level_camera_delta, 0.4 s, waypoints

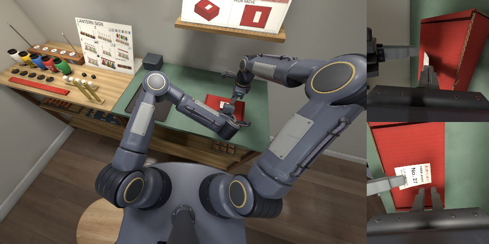R 271 558 460, 0 100 0, 28 0 96, 14. L 223 570 410, 24 53 81, -15 85 -51, 0. Base. Head 5 60. Camera 671, 0 87 50, 100 0 0

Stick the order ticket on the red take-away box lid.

R466532502500500500500 L498512496508500497499 B500500500 E495496
